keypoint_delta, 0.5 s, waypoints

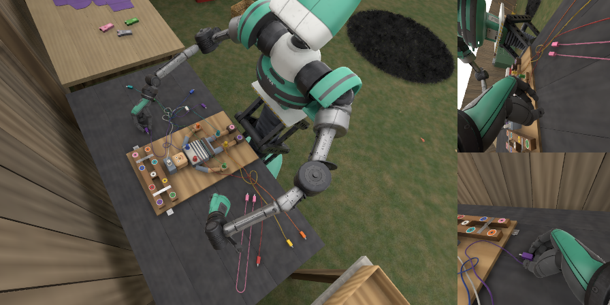R -292 929 598, 28 78 -56, -89 -1 -46, 8, tips 22 30 125, 21 63 125, 5 44 115, -9 33 67, -20 34 60. L 43 862 211, -37 90 25, -56 0 -83, 9, tips 21 -30 124, 21 -63 125, 5 -44 116, -9 -33 67, -20 -34 60. Base. Camera 928, 11 88 46, 99 -12 0

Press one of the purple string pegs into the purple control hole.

R500502499495500498507501504t499508499i500493500m499507505r500500500l501500500 L499500500498501496503501503t500500500i500500500m500500500r500500501l501500500 B500500500
